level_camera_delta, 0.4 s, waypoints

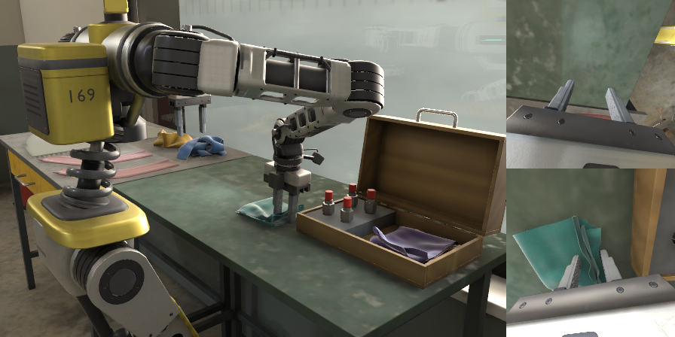R 71 433 1086, -5 100 5, 66 7 -75, 37. L -178 276 1343, 0 100 0, -83 0 -56, 60. Base. Camera 1207, 0 28 96, 100 1 0

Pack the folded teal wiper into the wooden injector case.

R495503506503500503489 L500500500 B500500500
